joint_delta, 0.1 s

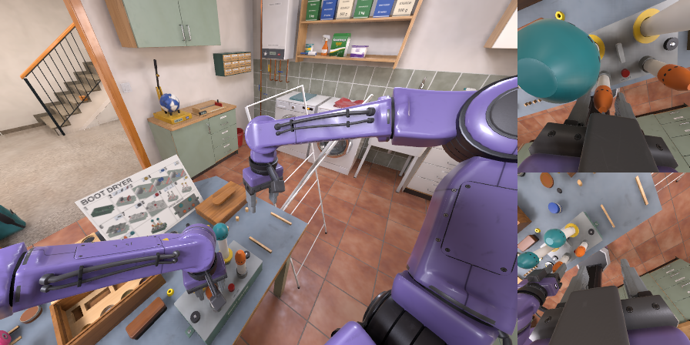R joints 166 34 23 113 -15 -84 57, 439 -240 362, 0 0 -100, 0 -100 0, 61. L joints 116 9 63 108 -50 -74 102, 374 -37 186, 0 1 -100, -12 -99 -1, 45. Torso joints 812. Base. Camera 128 -45 743, 69 -41 -60, -50 -86 0

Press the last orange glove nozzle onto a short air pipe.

R498500500499500500499500 L544518535503570450498500 B500500500
